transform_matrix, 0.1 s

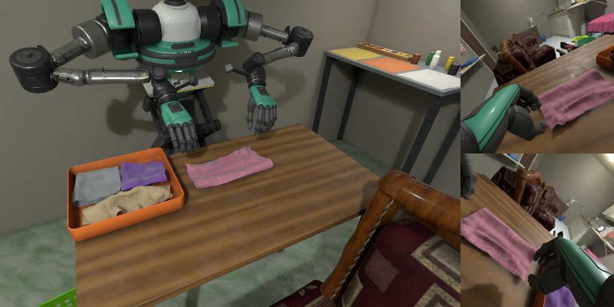R 450 -121 83, 19 1 -98, 98 8 19, 29, tips 15 25 124, 21 69 125, 4 69 125, -13 69 122, -27 72 110. L 456 108 92, 13 -26 -96, -99 0 -13, 30, tips 14 -24 124, 21 -69 125, 4 -70 126, -13 -70 122, -27 -71 109. Base. Camera 1140 -333 541, -73 38 -56, 46 89 1
right matrix: -0.086 0.979 0.187 0.450 0.996 0.085 0.014 -0.121 -0.002 0.188 -0.982 0.083; gripper: 0.029; thumb: 0.015 0.025 0.124; index: 0.021 0.069 0.125; middle: 0.004 0.069 0.125; ring: -0.013 0.069 0.122; little: -0.027 0.072 0.110
left matrix: -0.038 -0.991 0.129 0.456 -0.965 0.003 -0.264 0.108 0.261 -0.134 -0.956 0.092; gripper: 0.030; thumb: 0.014 -0.024 0.124; index: 0.021 -0.069 0.125; middle: 0.004 -0.070 0.126; ring: -0.013 -0.070 0.122; little: -0.027 -0.071 0.109
base: 0.000 0.000 0.000

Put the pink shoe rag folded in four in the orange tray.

right matrix: -0.121 0.977 0.175 0.451 0.993 0.120 0.016 -0.118 -0.005 0.176 -0.984 0.083; gripper: 0.031; thumb: 0.015 0.023 0.124; index: 0.021 0.071 0.125; middle: 0.004 0.070 0.125; ring: -0.013 0.071 0.122
left matrix: -0.038 -0.991 0.130 0.456 -0.965 0.002 -0.264 0.108 0.261 -0.135 -0.956 0.091; thumb: 0.015 -0.024 0.125; middle: 0.004 -0.069 0.126; ring: -0.013 -0.069 0.122; little: -0.027 -0.072 0.109
